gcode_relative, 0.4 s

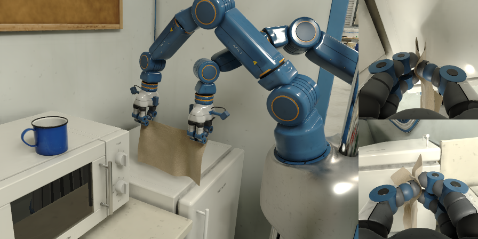R 215 365 1049, 0 0 -100, -60 80 0, 0, tips 0 -9 111, 15 9 114, -15 8 113. L 416 516 1049, 8 9 -99, 61 -80 -3, 0, tips 0 9 112, 15 -9 114, -16 -8 114. Camera -715 722 1426, 91 -27 -31, -27 -96 5

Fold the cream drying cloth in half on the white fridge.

T1 G91 G1 X6.7 Y-8.4 Z-18.3 A4.5 B3.6 C0.2 S0.0
T1 M100 (thumb) 0.0 -2.6 2.6
T1 M100 (index) 0.0 2.0 1.9
T1 M100 (middle) -0.2 1.4 1.6
T2 G91 G1 X7.1 Y-9.1 Z-18.4 A4.4 B3.6 C0.1 S0.2
T2 M100 (thumb) 0.0 2.1 1.8
T2 M100 (index) 0.6 -1.4 1.2
T2 M100 (middle) -0.9 -2.4 1.0
